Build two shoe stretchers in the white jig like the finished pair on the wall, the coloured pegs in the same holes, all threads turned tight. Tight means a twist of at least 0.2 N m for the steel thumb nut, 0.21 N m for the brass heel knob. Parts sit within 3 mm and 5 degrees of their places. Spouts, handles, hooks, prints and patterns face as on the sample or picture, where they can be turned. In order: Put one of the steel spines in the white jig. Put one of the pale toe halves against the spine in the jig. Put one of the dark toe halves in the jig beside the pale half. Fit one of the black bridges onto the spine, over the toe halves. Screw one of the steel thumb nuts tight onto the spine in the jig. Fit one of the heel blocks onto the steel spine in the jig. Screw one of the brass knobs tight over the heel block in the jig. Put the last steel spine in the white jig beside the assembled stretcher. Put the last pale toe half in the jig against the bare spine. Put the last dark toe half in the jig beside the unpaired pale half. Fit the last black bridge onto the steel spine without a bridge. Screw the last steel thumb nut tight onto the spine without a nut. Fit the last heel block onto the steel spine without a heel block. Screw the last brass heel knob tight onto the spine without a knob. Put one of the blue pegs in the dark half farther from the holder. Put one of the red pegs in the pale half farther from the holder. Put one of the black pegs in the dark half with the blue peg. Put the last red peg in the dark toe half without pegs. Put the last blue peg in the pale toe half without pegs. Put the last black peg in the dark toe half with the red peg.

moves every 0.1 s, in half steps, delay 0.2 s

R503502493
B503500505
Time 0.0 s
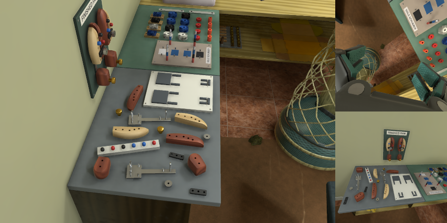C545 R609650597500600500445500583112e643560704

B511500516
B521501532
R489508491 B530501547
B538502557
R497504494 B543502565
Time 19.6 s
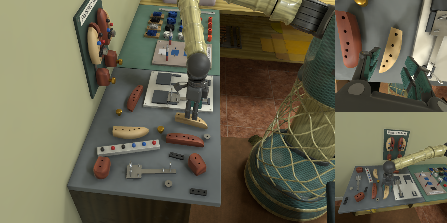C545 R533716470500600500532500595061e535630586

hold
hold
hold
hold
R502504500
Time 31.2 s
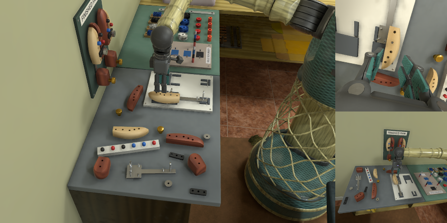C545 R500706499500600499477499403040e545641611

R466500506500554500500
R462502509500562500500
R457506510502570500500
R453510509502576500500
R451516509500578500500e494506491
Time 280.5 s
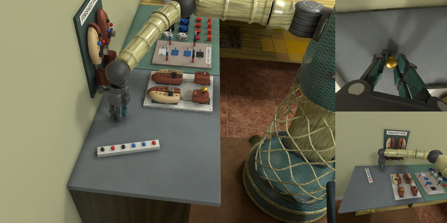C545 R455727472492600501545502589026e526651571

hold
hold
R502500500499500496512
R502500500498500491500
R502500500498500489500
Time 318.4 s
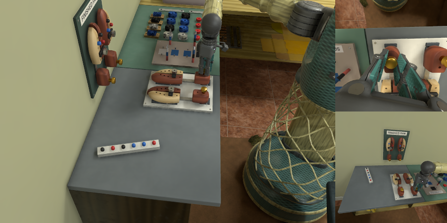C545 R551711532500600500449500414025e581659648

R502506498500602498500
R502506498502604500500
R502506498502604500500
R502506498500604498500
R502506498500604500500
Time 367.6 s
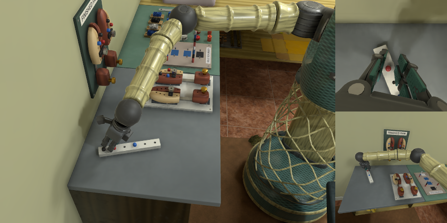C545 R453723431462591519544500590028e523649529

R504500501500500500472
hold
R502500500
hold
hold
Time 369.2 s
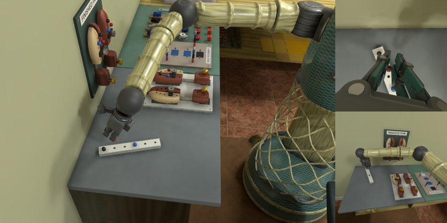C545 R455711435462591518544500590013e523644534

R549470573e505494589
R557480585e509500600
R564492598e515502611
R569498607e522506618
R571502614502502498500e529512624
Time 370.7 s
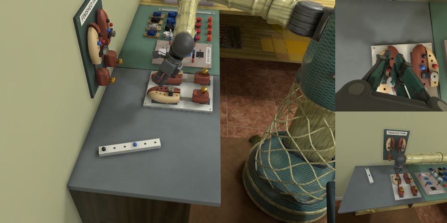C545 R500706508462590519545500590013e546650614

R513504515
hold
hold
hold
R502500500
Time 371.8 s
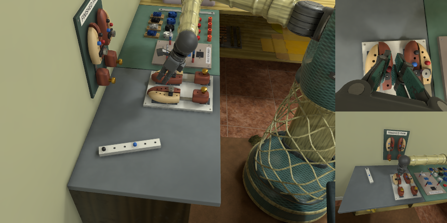C545 R502707512462591519545500589013e549651618

R500502498
R500506498
R500508498
R502510500
R502512500
R502512500
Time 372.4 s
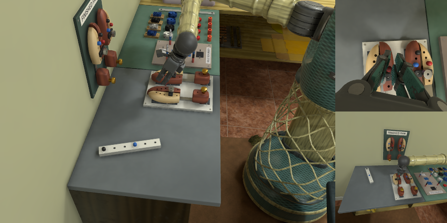C545 R502709512462591519545500589013e548651618

R502512498
R502514498
R502512500
R502510500
R502508500
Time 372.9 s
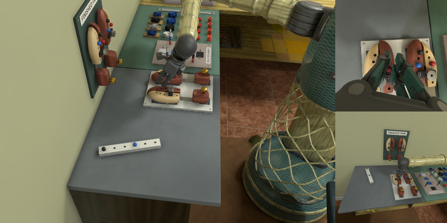C545 R502712512462591519545500589013e548651618

R502506500500500500500
R502506500
hold
hold
hold
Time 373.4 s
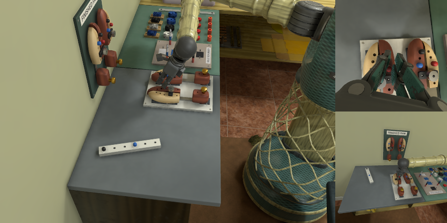C545 R502713512462591519545500589013e548651618

R502506500
R500510500
R500516500
R500520502
R500522502
R498520502
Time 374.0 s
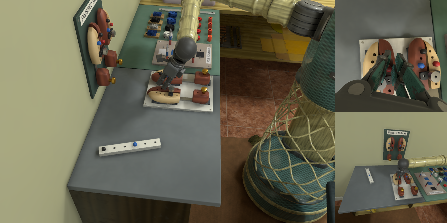C545 R502715512462591519545500589013e548651618

R498522502
R497524504
R497526504
hold
R498522502
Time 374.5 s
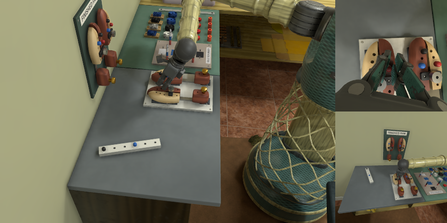C545 R502715512462591518545500589013e548651618

R500518502
R502512500
R502508500
R504504501
R504502499
hold
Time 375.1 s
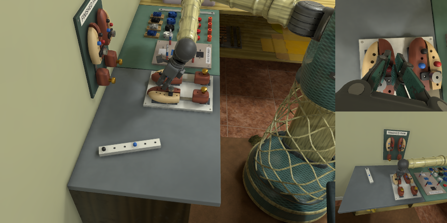C545 R502715512462591519545500589013e548652618

R504502499500500500510
R504502499500500500506
hold
hold
R502502500
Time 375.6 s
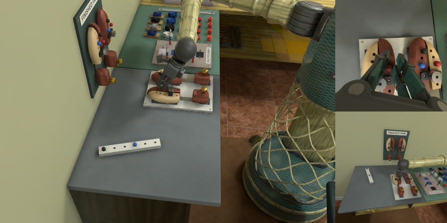C545 R502715512462591519545500589020e548651618

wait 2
R502498500
R502492500
R502482498
R502476498
R503476496
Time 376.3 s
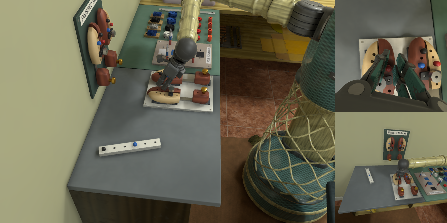C545 R502715512462591519545500589020e548651618

R501476494
R495476483
R491476472500500500508
R488476459
R482478447
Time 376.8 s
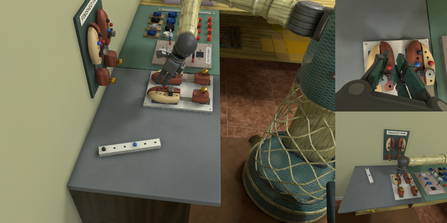C545 R501707509462591519545500589020e546650615

R478484435
R474490424e461488431
R469496410
R465502399
R460508390
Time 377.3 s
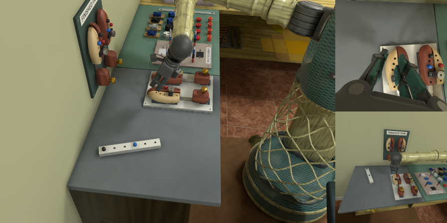C545 R495703492463591519545500589028e536645596

R459514386e462490395
R461518386500498502500e467496389
R462522391e474496395
R464522401e480498402
R469520410e486506416
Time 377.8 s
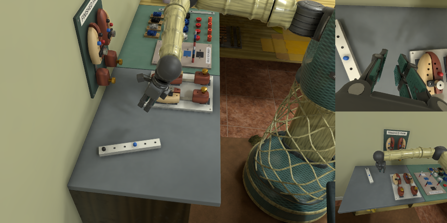C545 R484706462463591520545499589028e525642565

R474522426
R478524437
R481522449
R487518463
R492512476
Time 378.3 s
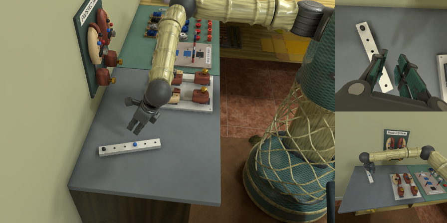C545 R476712440463591519544499590028e523643544

R496504487
R499500496500500502500
hold
hold
hold
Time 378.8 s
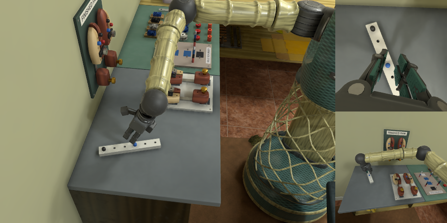C545 R474715435462591519544500590028e523643540

hold
hold
R504498499
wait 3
R500504502
R497512504
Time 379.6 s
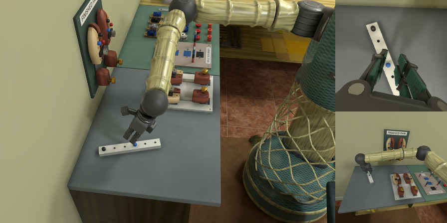C545 R474714435462590519544500590028e523643540

R495520503e499516504
R496524501
R500528502
R502528500
R504522501
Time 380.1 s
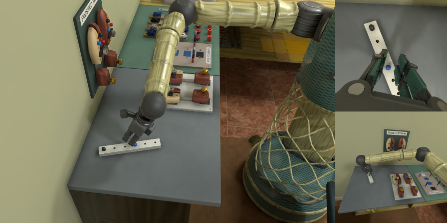C545 R473720435462591519544500590028e522646540

R502514498
hold
hold
R502500502500500500472
hold
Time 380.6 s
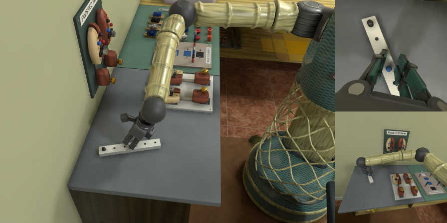C545 R473723435462590519544500590028e522647539

hold
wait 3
R502496498
R502490498
R504478501
R504468501
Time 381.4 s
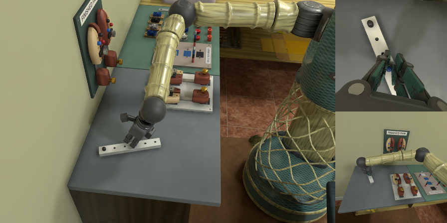C545 R473723435462591519544500590014e522646539

R505464505e501494516
R506464509
R508462520
R512460533
R519462549
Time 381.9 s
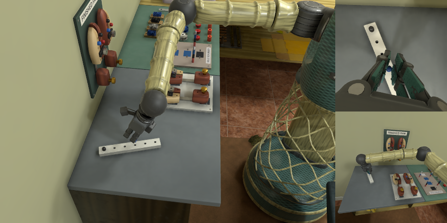C545 R473714437462591519544500590014e523643543

R523464558e505494566
R527468571e509496579
R531478581e513502590
R536490595
R540498606
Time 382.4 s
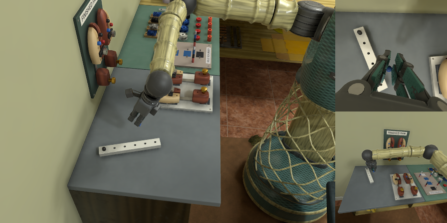C545 R479705452461590518544500590014e525641562

R542504610
R542506610
R539506601
R535508592
R530506577
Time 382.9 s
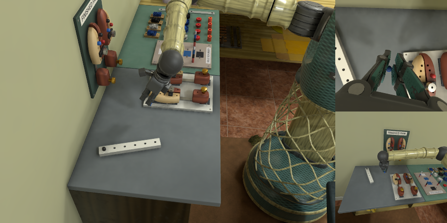C545 R489705481461590518544501590014e533643591

R526508564
R522508551
R517506540500502500500
R511504527
R509504516
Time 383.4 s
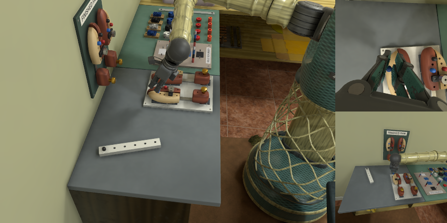C545 R495706498462590519544500590014e540647605

R505502507
hold
hold
hold
hold
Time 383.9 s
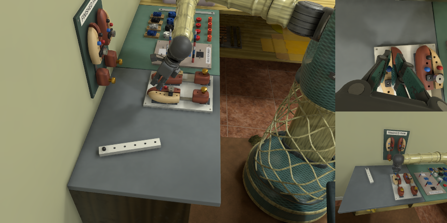C545 R496707502462590519545500589014e542648609

hold
R502502500
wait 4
R502502498
R502504500
R502508500500500498500
R502510500
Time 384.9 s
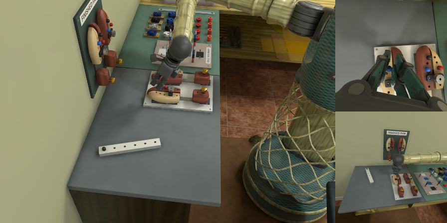C545 R496707502462590519545500589014e542648609

R502510500
R502510500
R502512500
R504512499
R504512499
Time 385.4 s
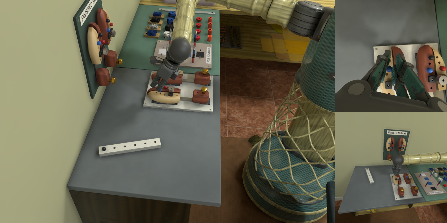C545 R496710502463591519545500589014e542648608

R502510500
R502508500
R502506500
hold
R502504500
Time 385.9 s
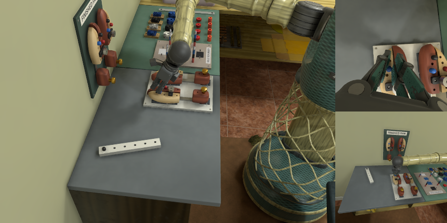C545 R496713502463591519545500589014e542649608

hold
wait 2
R502506500
R502510500
R502516500
R500520502
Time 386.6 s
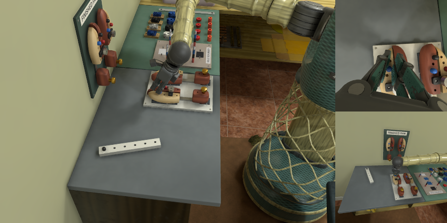C545 R496714502463591519545500589014e542649608

R500520502
R500520502
R500522502
R498524502500500500500
hold
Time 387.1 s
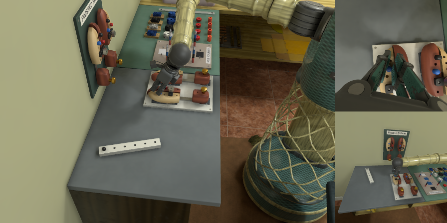C545 R496715502462591519545500589014e542649608

hold
R500522502
R500518502
R502512500
R504506499
R504504499
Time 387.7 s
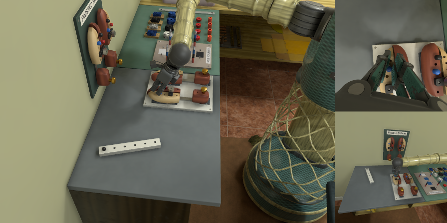C545 R496715502463591519545500589014e542649608

R504502499
hold
R504500499500500500510
R504500499500500500506
R504502499
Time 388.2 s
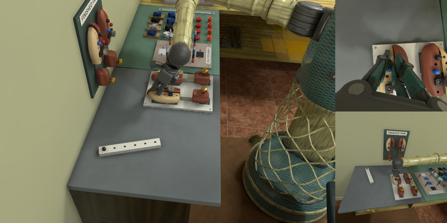C545 R496715502463591519545500589014e542649608

hold
hold
hold
R502496500
R502490500
R502482500
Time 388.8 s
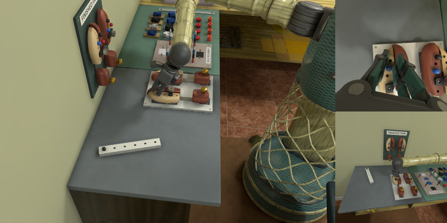C545 R496715502463591519545500589020e542649608

R504476499
R502474498
R499476496
R494476489e496502497
R488476479500500500508e491502486
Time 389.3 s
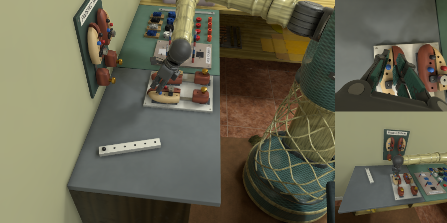C545 R496709502463591519545500589020e542648608

R478480465
R468482453
R459488441
R451494429
R443498415
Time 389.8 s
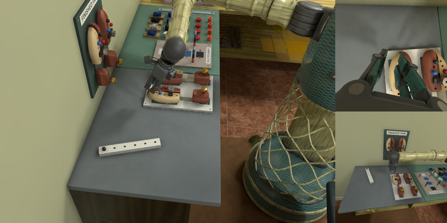C545 R490704493463591519545500589028e538646601

R435500406e464486405
R428502398502498502500e465494397
R425508394
R424514391
R425518394e480504384
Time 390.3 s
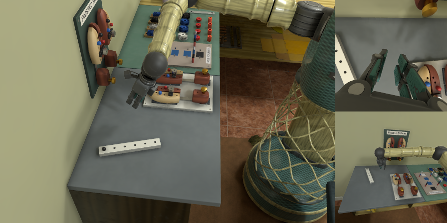C545 R470705466463591520545499589028e526642569

R430520401
R438522412
R446520424
R455522436e501520423
R465522450
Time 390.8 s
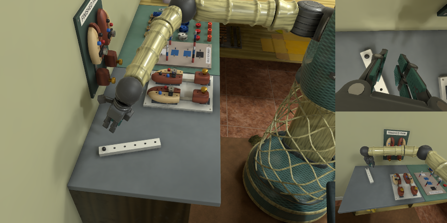C545 R451710440463591520545498589028e523642537

R471520462499498504500
R480512476
R491504486
R497500495
hold
